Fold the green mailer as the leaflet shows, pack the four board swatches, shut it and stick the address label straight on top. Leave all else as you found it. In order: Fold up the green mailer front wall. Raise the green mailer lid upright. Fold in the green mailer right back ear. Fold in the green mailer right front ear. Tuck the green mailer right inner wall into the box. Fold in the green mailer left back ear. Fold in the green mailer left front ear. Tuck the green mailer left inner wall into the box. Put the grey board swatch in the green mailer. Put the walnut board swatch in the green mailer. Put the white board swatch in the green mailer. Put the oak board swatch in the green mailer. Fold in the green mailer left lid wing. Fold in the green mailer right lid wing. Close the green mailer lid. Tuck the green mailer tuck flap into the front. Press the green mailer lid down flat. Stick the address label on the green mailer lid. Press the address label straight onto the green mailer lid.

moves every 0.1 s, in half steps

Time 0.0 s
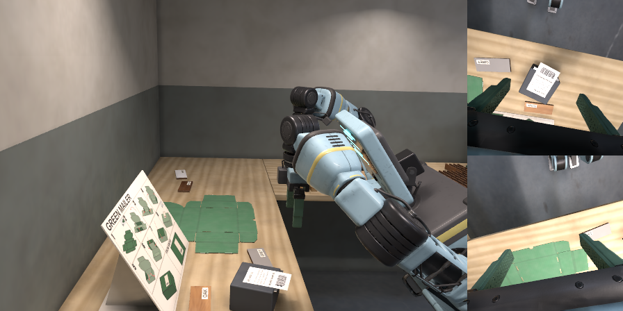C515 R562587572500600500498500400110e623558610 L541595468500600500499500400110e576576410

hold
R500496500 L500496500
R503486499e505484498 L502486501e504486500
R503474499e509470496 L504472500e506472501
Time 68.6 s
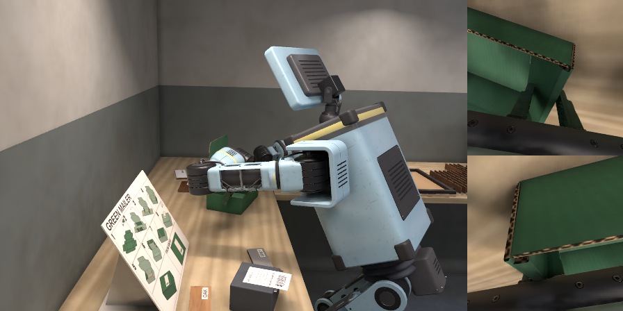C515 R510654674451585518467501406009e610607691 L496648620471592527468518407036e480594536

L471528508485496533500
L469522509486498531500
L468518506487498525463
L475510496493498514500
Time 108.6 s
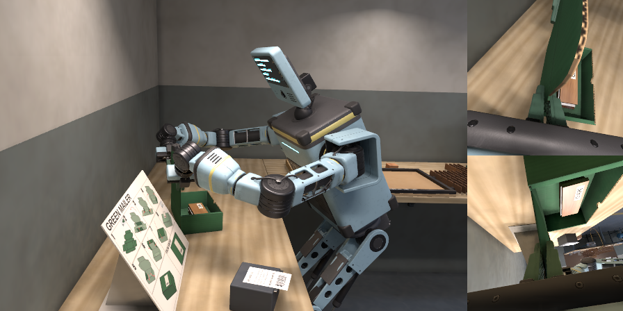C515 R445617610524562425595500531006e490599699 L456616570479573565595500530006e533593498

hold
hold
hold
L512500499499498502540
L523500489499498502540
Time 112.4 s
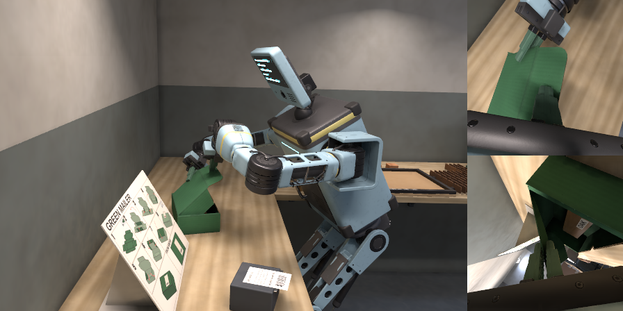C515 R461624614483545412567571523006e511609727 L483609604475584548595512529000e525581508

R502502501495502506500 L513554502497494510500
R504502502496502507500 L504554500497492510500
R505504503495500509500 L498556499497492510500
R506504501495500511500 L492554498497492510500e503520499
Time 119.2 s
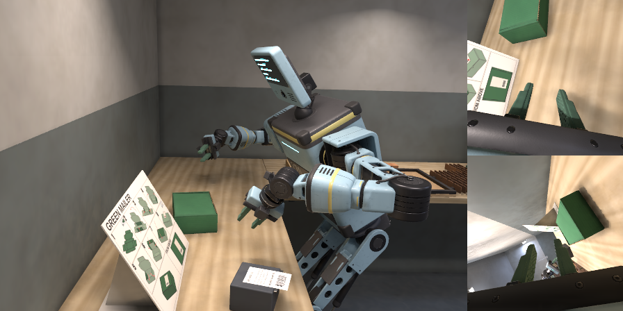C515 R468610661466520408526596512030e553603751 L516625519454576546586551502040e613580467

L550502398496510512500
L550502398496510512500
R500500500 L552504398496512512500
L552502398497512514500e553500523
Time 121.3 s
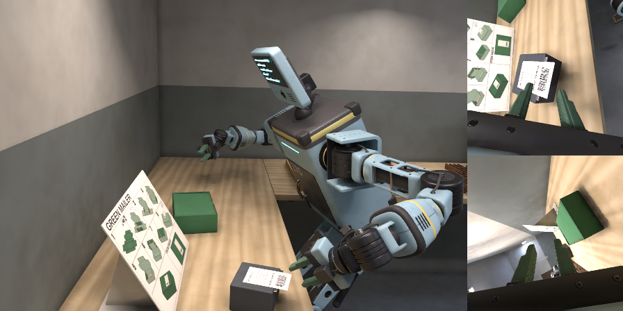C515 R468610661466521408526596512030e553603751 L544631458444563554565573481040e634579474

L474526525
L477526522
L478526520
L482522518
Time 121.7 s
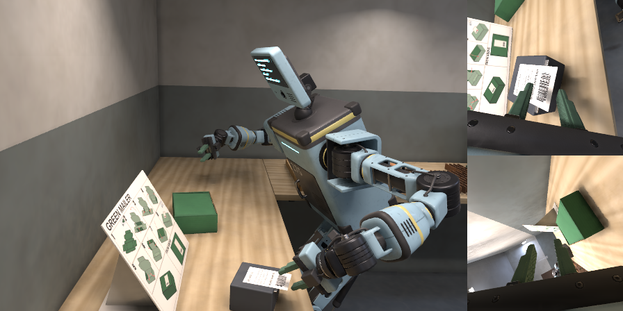C515 R468610661466521408526596512030e553603751 L539637463444563554565573481040e631580473

L490512511
hold
hold
L500500500500500500460
hold
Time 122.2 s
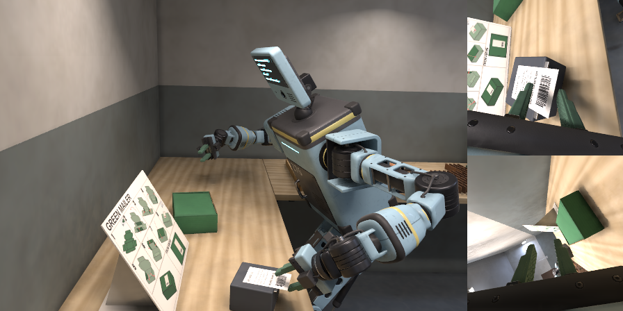C515 R468610661466521408526596512030e553603751 L537638464444563554565573481040e631580473

hold
hold
hold
L495510502
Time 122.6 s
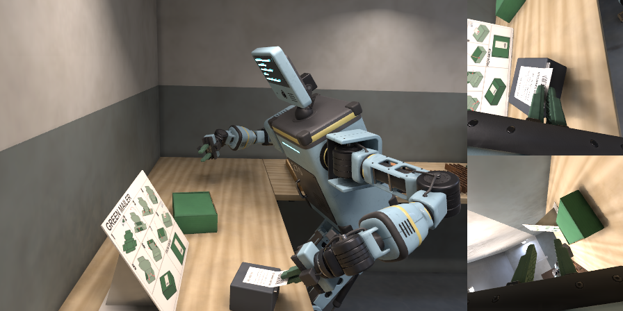C515 R468610662466520408526596512030e553603751 L538636464443562554564574481005e631580473

hold
hold
hold
hold
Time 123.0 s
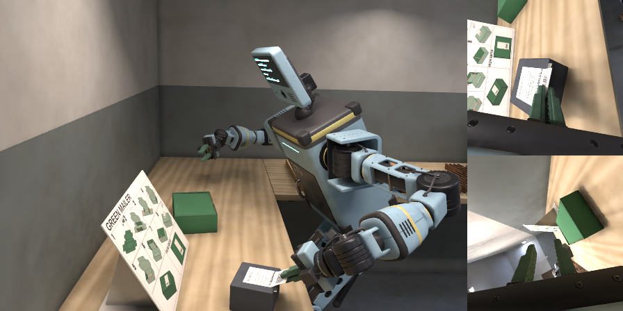C515 R468610662466520408526596512030e553603751 L538636464443561554563575482003e631580473

L497516501
L496506500
L495494502
L492488503
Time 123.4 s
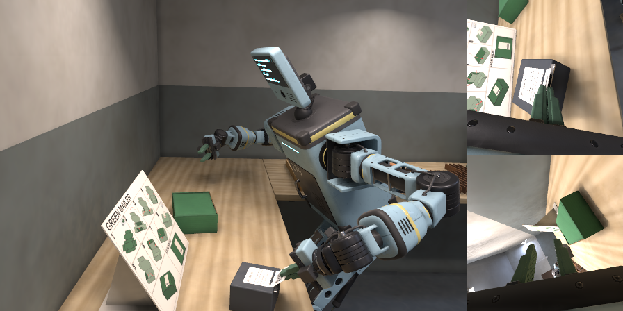C515 R468610662466521408526596512030e553603751 L537634464443562554564574482000e631580473

L487476503
L481466506
L478464509
L476464508
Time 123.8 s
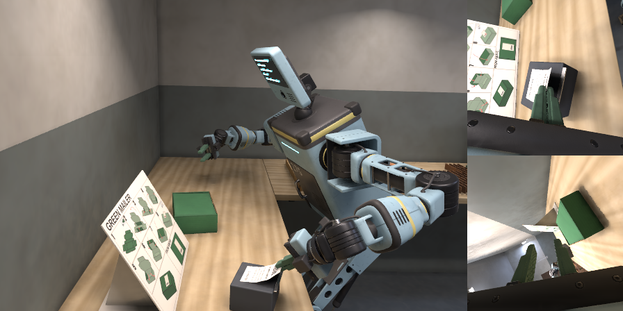C515 R468610661466521408526596512030e553603751 L534628465444563554565573481000e630579473

L477460506
L482452504
L490442502
L500434500
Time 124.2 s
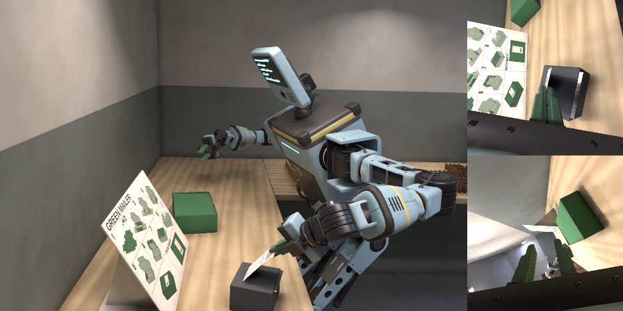C515 R468610661466521408526596512030e553603751 L530617466444563554565573481000e629579472

L504438500e504506500
L503464499e502508501
hold
hold
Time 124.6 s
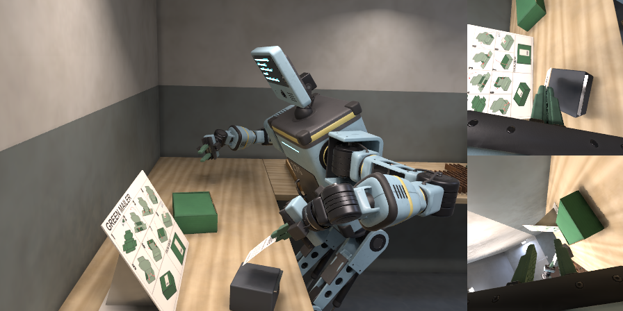C515 R468610661466521408526596512030e553603751 L530609466444563554566573481000e629579472

L500500500
L495500513500498500500
L478500547500496500500
L464500580500492500500
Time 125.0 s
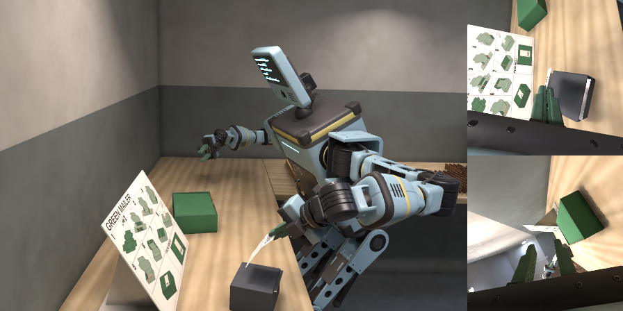C515 R468610661466521408526596512030e553603751 L528609471444563553566573482000e629579472

L459500594500490500500
L458500595500490500500
L456500594500492500500
L457500593500492500500
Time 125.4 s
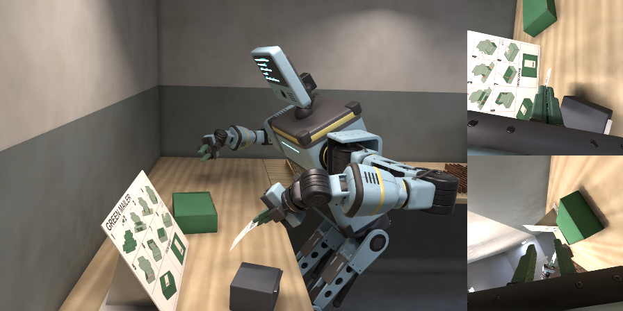C515 R468610661466521408526596512030e553603751 L519609491440564549567573487000e628578472

L459500594499490502500
L459498594501490503500
L459498594502492501500
L459500594500492500500
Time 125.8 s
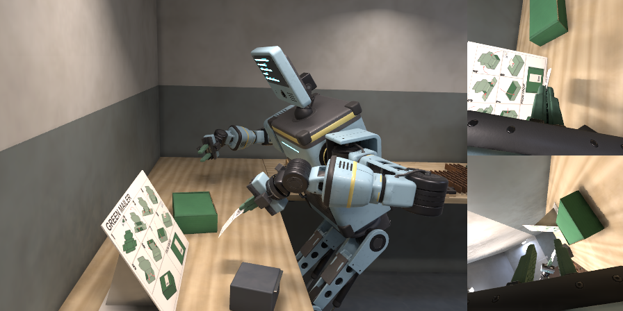C515 R468610661466521408526596512030e553603751 L509609512437564544568573491000e618578469

L457500593500490500500
L456500594502490501500
L459500594500490500500
L459500594500490500500e388508499
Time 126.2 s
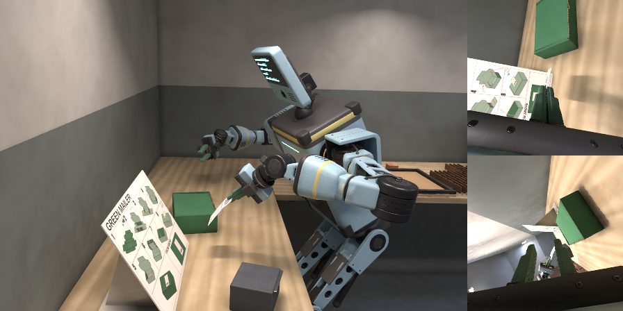C515 R468610661466521408526596512030e553603751 L500609533434564540568573496000e598582466

L457498593502490501500e380502511
L457498593500490500500
L457500593500490500500
L458500591500490500500
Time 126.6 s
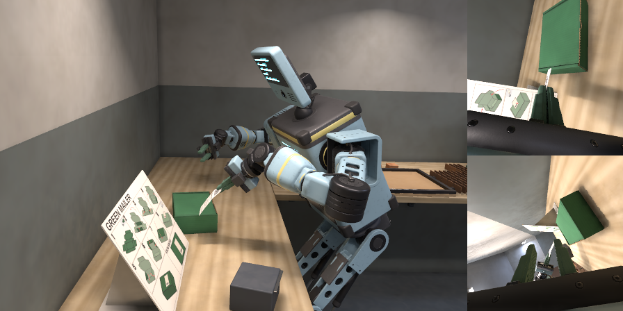C515 R468610661466521408526596512030e553603751 L490609554431564535568573501000e570583471

L460500592500490500500e377506556
L459500594502490501500e384502569
L459500594502490501500e391502577
L459500594500490500500
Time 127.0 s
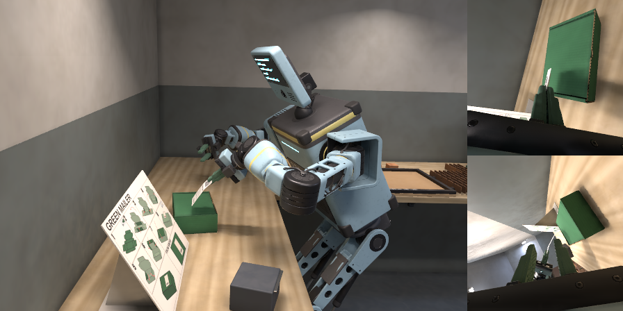C515 R468610661466521408526596512030e553603751 L481609574429564530568573506000e544584486

L457500593500492500500
L457498593500492500500
L460502592500490500500
L465500581499492502500e447492587
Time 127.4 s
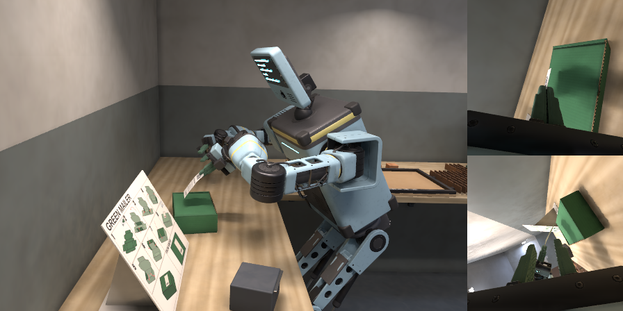C515 R468610661466521408526596512030e553603751 L472609595427564525568573511000e526585507

L481500546
hold
hold
hold
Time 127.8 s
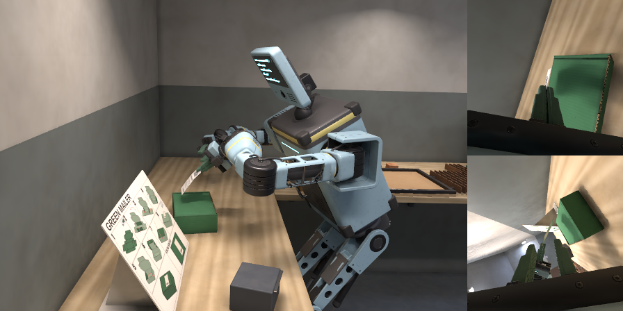C515 R468610661466521408526596512030e553603751 L469609601426564523567573512000e523584513

hold
L487522498501498498500
L479544498
L483550498
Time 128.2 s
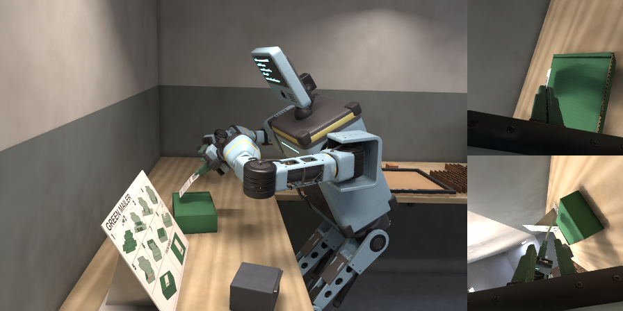C515 R468610661466521408526596512030e553603751 L467614601427564523568573512000e523587513

L496544500
L509540500
L517536502
L521534504
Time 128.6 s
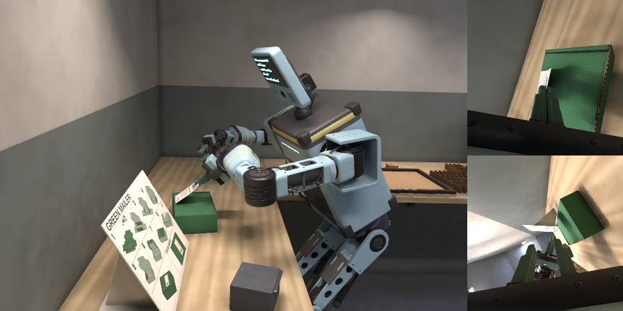C515 R468610661466521408526596512030e553603751 L468623601427564523567573512000e523593513

L522534505
L521534504
L519534503
L517538502
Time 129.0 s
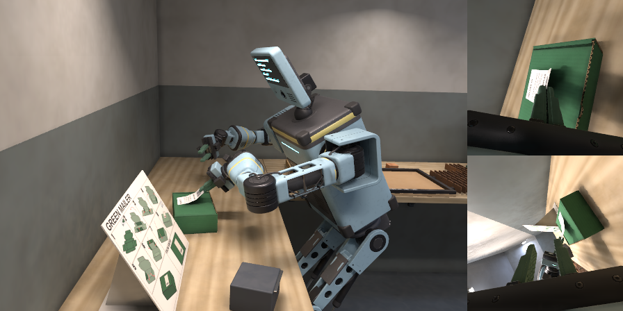C515 R468610661466521408526596512030e553603751 L473631602427564523567573512000e524598513

L513534502502500501516
L504516502
L496498500
L494494499
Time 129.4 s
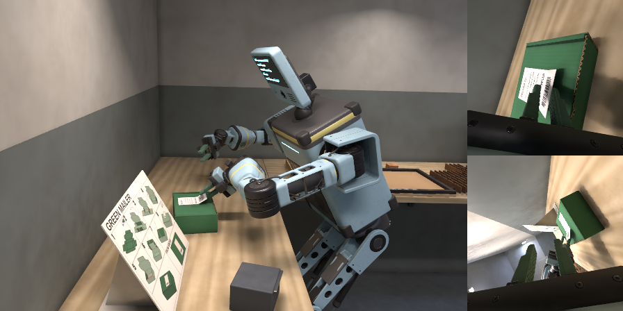C515 R468610661466521408526596512030e553603751 L474634602426564523567573513016e525601513

L501496498e498490499
L519496494
L534490490
L533472492
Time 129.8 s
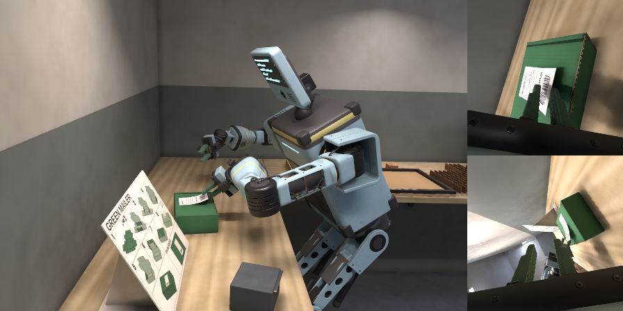C515 R468610661466521408526596512030e553603751 L477633601426564523567573513016e526599511

L516456495499500497484
L475472496498498490500
L436500494497496485500
L418516494496494482500
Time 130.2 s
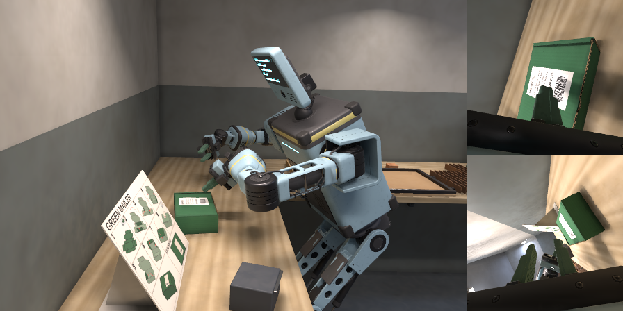C515 R468610661466521408526596512030e553603751 L473628599430569521571569513000e524595512

L417520496498494481500
L418522494498496481500
L422522494497496483500
L452522498
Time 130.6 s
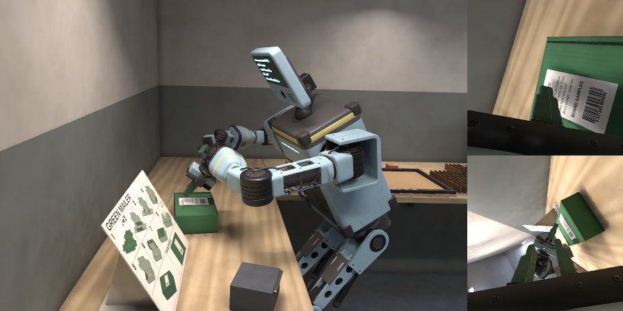C515 R468610661466521408526596512030e553603751 L455633598440578517580558515000e521594519

L485522499499498497500e498502508
L499524497500500500500
L500520500
L500516500
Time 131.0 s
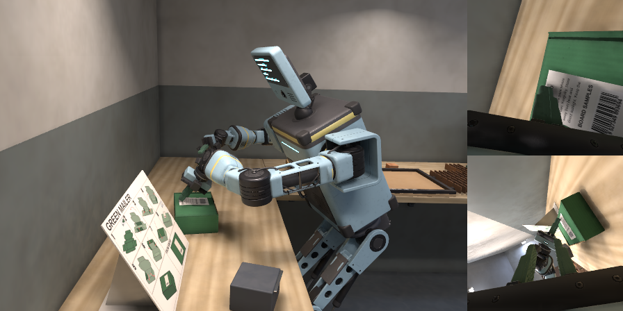C515 R468610661466521408526596512030e553603751 L453637598441579517581557515000e521595521

hold
hold
L500490500
L504476502
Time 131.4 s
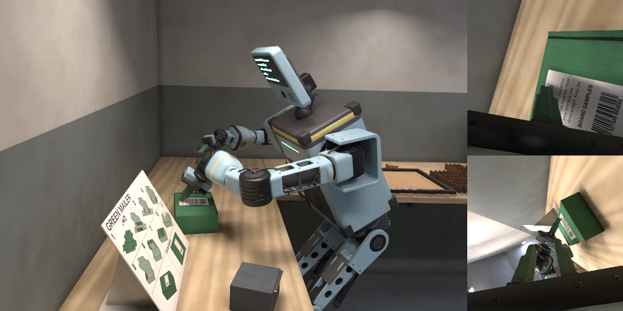C515 R468610661466521408526596512030e553603751 L453637598441579517581557515000e521595520

L526478506
L546494508
L534514504
L513526502
